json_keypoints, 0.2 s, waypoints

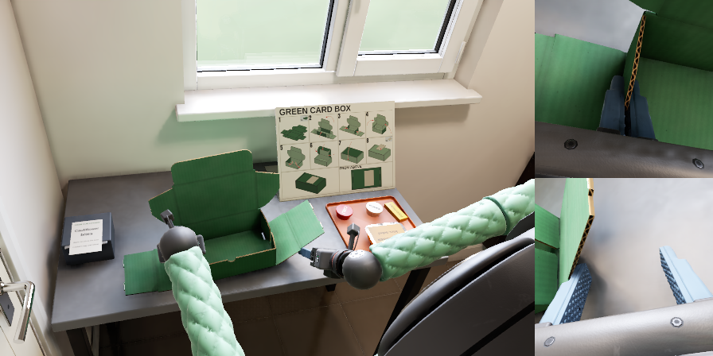R 636 -140 54, 82 -7 -57, -27 -92 -28, 70. L 814 167 32, 57 -25 -78, -27 -96 11, 2. Base. Camera 60 447 926, 64 -45 -62, -51 -85 9
{"right": {"points": [538.0, -131.9, 122.4, 648.6, -98.9, 67.0, 624.2, -181.2, 41.5]}, "left": {"points": [745.4, 196.7, 125.5, 810.9, 156.0, 32.9, 817.0, 177.4, 30.6]}, "base": [0.0, 0.0, 0.000]}

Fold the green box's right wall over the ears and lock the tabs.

{"right": {"points": [552.9, -130.4, 160.1, 662.5, -78.5, 118.9, 641.3, -150.2, 69.7]}, "left": {"points": [741.8, 186.0, 124.1, 810.2, 155.4, 29.8, 815.7, 174.6, 29.7]}, "base": [-0.5, -0.6, 0.000]}
